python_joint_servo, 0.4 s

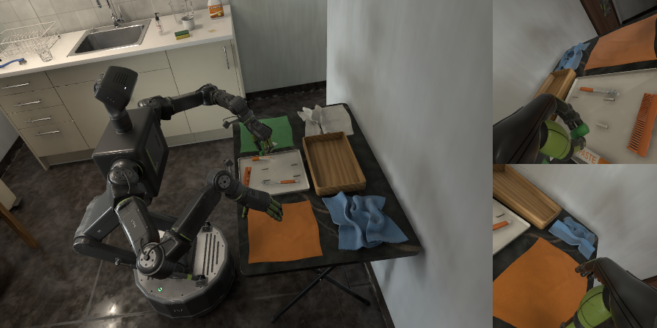R joints 64 61 -47 115 -120 87 -136, 495 -287 125, 0 0 -100, 100 0 0, 96, tips 15 -12 123, 21 106 124, 4 106 125, -13 107 122, -28 104 102. L joints 70 44 -65 109 64 -65 22, 512 98 79, 8 -5 -100, -76 64 -9, 15, tips 15 -31 125, 24 -60 126, 6 -61 125, -10 -43 56, -22 -42 51. Torso joints 254. Base. Camera 576 -1039 1029, -10 74 -66, 99 0 -15
right.servo_j([1.124, 1.069, -0.826, 2.004, -2.090, 1.514, -2.379])
right.gripper.move(0.096)
right.move_thumb(0.015, -0.012, 0.123)
right.move_index(0.021, 0.106, 0.124)
right.move_middle(0.004, 0.106, 0.125)
right.move_ring(-0.013, 0.107, 0.122)
right.move_little(-0.028, 0.104, 0.102)
left.servo_j([1.222, 0.766, -1.131, 1.907, 1.116, -1.140, 0.382])
left.gripper.move(0.015)
left.move_thumb(0.015, -0.031, 0.125)
left.move_index(0.024, -0.060, 0.126)
left.move_middle(0.006, -0.061, 0.125)
left.move_ring(-0.010, -0.043, 0.056)
left.move_little(-0.022, -0.042, 0.051)
torso.move(0.254)
base.move(0.000, 0.000, 0.000)

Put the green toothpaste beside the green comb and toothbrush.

right.servo_j([1.124, 1.068, -0.826, 2.004, -2.091, 1.514, -2.380])
left.servo_j([1.104, 1.000, -1.067, 2.103, 0.906, -1.101, 0.656])
left.gripper.move(0.000)
left.move_thumb(0.017, -0.044, 0.122)
left.move_index(0.023, -0.053, 0.124)
left.move_middle(0.006, -0.055, 0.123)
left.move_ring(-0.011, -0.043, 0.055)
left.move_little(-0.021, -0.041, 0.051)
